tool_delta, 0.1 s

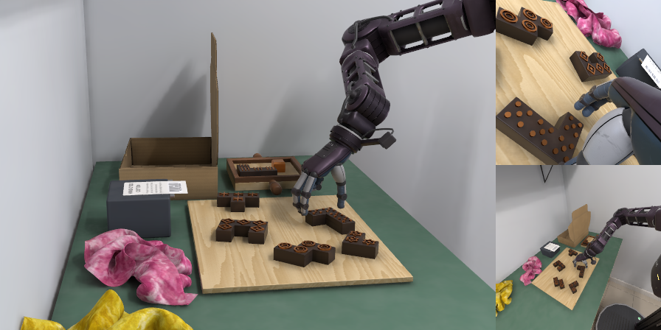R 139 400 1153, 0 100 0, -91 0 -41, 67, tips 13 -1 105, 20 79 106, 6 79 105, -8 34 55, -18 33 50. Base. Camera 1224, 0 27 96, 100 -1 0

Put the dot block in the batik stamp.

R500500508500500500498t500503500i500499500m500498500r500499499l500500499 B500500500
